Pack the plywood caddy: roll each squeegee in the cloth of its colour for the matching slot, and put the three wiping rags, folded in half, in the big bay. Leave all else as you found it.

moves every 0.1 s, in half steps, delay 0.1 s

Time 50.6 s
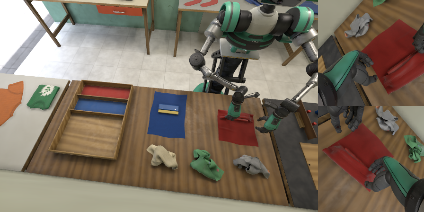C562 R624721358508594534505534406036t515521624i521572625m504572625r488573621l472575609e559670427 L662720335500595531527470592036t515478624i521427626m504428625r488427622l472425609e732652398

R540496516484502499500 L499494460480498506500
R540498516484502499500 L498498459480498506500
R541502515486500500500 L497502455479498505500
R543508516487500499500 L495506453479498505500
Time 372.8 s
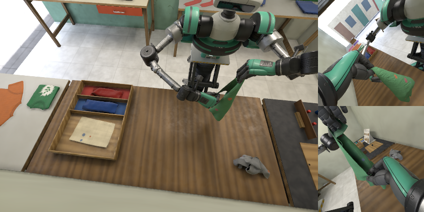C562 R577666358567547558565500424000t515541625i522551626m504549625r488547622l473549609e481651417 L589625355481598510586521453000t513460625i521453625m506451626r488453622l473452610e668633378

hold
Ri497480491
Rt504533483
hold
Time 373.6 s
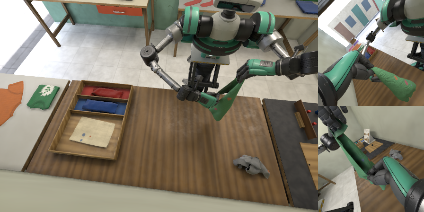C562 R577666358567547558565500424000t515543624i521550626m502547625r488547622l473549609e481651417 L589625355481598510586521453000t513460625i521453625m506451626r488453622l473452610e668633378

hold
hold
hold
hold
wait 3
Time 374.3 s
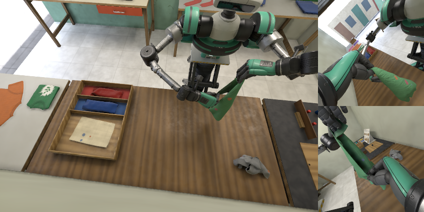C562 R577666358567547558565500424000t515543624i521551626m502547625r488547622l473549609e481651417 L589625355481598510586521453000t513460625i521453625m506451626r488453622l473452610e668633378

hold
hold
R494496500499502501500 L501498501500498500500
R489492500494504503500 L503498500500494500500
R482486502492506506500 L503498497501488501500
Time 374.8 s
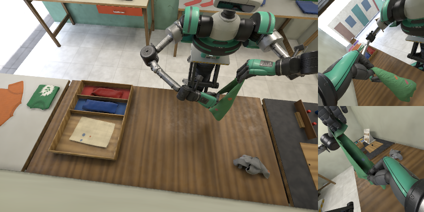C562 R576665358567547557565500424000t515543624i521551626m502547625r488547622l473549609e480650418 L589625355481598510586521454000t513460625i521453625m506451626r488453622l473452610e669633378

R477484503490506507500 L504500496500484503500
R469480500487508510500 L507500496500480503500
R466478500486508511500 L507498496500478503500
R467476499485508513500 L506498494501476504500
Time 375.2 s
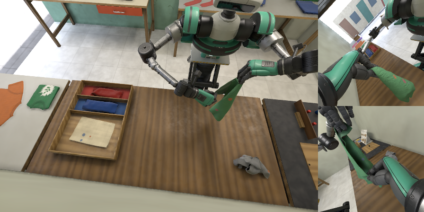C562 R571662357567556549561498421000t515543624i521551626m502547625r488547622l473549609e476647423 L590625354479597508591523465000t513460625i521453625m506451626r488453622l473452610e673634380

R469474498485510513500 L507500493501476504500
R472474498485510513500 L507500493501476504500
R477474497485510513500 L507500493501476504500
R480474497483508512500 L507500493500476503500
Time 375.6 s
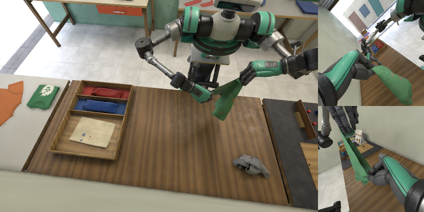C562 R564658357564566538556494417000t515543624i521551626m502547624r488547622l473549609e472642427 L591625353475597505595525481000t514460625i521453625m506451626r488453622l473452610e678636383

R482474496485508510500 L508500491499476504500e531498517
R484474496485510510500 L507498493499476504500
R486474495485510510500 L510500493500474506500
R486474495483510512500 L510500493500474506500
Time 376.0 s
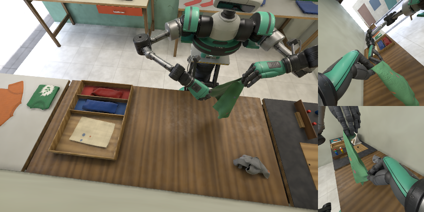C562 R561653355561575526550489414000t515543624i521551626m502547624r488547622l473549609e470638430 L592625351472596500596528498000t514460625i521452625m506452626r488453622l473452610e684636386

R486474495485508513500 L508500491499476504500
R487472493486510511500 L507502493500476503500
R490474493485510510500 L507504493500476503500
R491474492485510510500 L508502491499476504500
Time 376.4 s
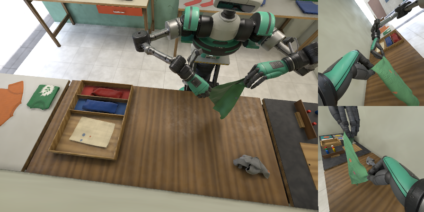C562 R558648353556582514546483413000t515543624i521551626m502547624r488547622l473549609e469635432 L594626349470595495594531515000t514460625i521452625m506452625r488453622l473452610e689636389

R493474493483508512500 L508500491499476504500
R496474493483508512500e496478507 L507500493500476506500
R497474492485510510500e497480506 L506502491501476504500
R500474492485510510500 L506502491499474504500
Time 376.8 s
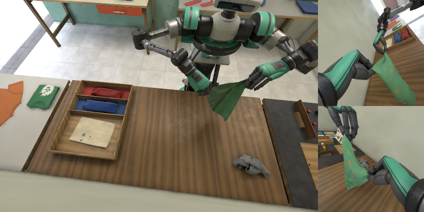C562 R556643351550587500542476412000t515543624i521551626m502547624r488547622l473549609e468631433 L595626347468594489589534530000t515460625i521452625m506452625r488453622l473452610e693636392

R500476492486508511500 L507502493497474503500
R501478493486506511500 L507502493497476503500
R501476490486506511500 L506500491497476503500
R501476490486506511500 L506502491497476503500
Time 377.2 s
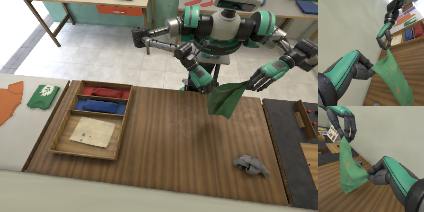C562 R556638349542590489539471413000t515543624i521551626m502547624r488547622l473549609e469629432 L596626345469593482582536545000t515460625i521452625m505453625r488453622l473452610e696635395

R501476490485506513500 L506502491499476504500
R503478491485506513500 L506502491499476504500
R503476491486506511500 L506502491497474503500
R501476490486508511500 L504502493497476503500
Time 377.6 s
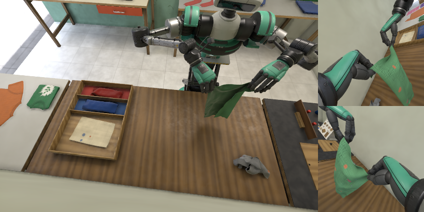C562 R556633346534591478538465414000t515543624i521551626m502547624r488547622l473549609e470628430 L598627343470592475572539558000t516460625i521452625m505453625r488453622l473452610e698634397

R501478490486508511500 L504500493497476503500
R503482491487506510500 L504500493497478503500
R501484493489504509500 L504502493499482501500
R501486496492504506500 L503502494499486501500
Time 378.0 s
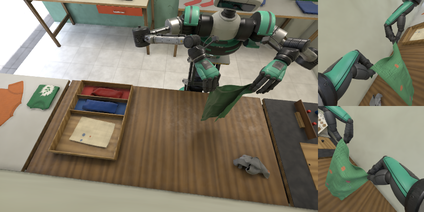C562 R556629344526591468537460416000t515543624i521551626m502547624r488547622l473549609e471626428 L599627341472591469561542568000t516460625i521451625m505453625r488453622l473452610e698634397

R500490497493502504500 L501500496499490501500
hold
hold
hold
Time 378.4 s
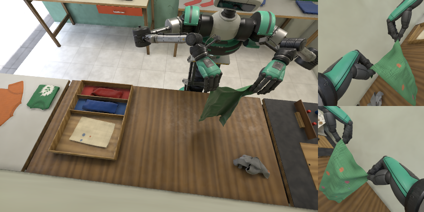C562 R556628343523590464537458417000t515543624i521551626m502547624r488547622l473549609e471626427 L599628340474591467556542571000t516460625i521451625m505454625r488453622l473452610e698634396

hold
hold
R500500500
hold
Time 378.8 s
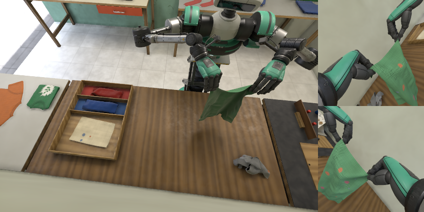C562 R556628343523590464537458417000t515543624i521551626m502547624r488547622l473549609e471626427 L599628340474591467557542571000t516460625i521451625m505454625r488453622l473452610e698634396

hold
hold
hold
hold
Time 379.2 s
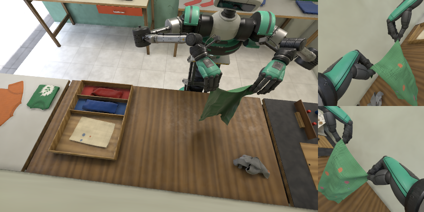C562 R556628343523590464537458417000t515543624i521551626m502547624r488547622l473549609e471626427 L599627340474591467557542571000t516460625i521451625m505454625r488453622l473452610e698634396

hold
hold
hold
hold
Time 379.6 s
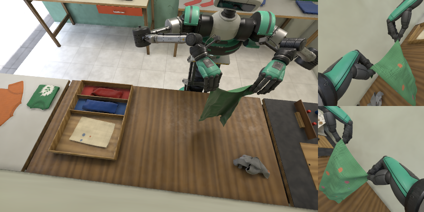C562 R556628343523590464537458417000t515543624i521551626m502547624r488547622l473549609e471626427 L599628340474591467557542571000t516460625i521451625m505454625r488453622l473452610e698634396

hold
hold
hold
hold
